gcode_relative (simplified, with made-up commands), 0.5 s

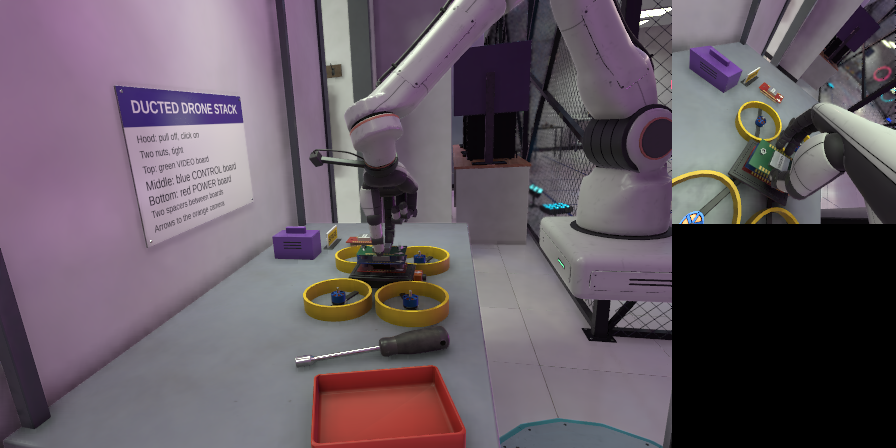R 533 68 957, 0 -3 -100, 1 -100 3, 38, tips 22 37 176, 34 96 178, 9 96 178, -14 57 94, -30 56 85. Base. Camera 383 887 1215, 28 -93 -25, -96 -27 -8

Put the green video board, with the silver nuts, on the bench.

G91 G1 X0.0 Y0.0 Z0.0 A0.0 B0.0 C0.0 S20.2
M100 (thumb) 0.9 12.2 -2.0
M100 (index) -1.0 -5.2 -1.0
M100 (middle) 0.0 -6.0 -2.0
M100 (ring) 0.0 0.0 -4.0
M100 (little) 0.7 0.6 -4.0
